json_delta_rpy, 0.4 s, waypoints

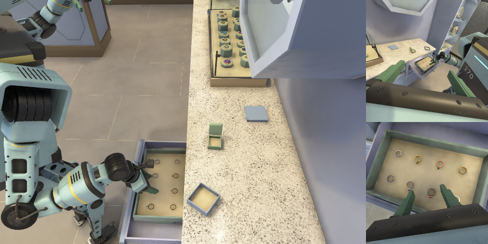R 245 -444 805, 45 -13 -88, -28 -96 0, 65. L 448 110 1278, -13 -93 -33, -99 12 4, 110. Camera 11 -922 1688, 45 52 -72, 74 -67 -3

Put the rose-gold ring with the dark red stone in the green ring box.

{"right": {"position": {"x": -1.1, "y": -4.9, "z": -7.5}, "rotation": {"roll": 0.2, "pitch": 0.1, "yaw": 2.0}, "grip": 0.35}, "left": {"position": {"x": -0.9, "y": 0.2, "z": 1.0}, "rotation": {"roll": 0.0, "pitch": 0.0, "yaw": 0.2}}}
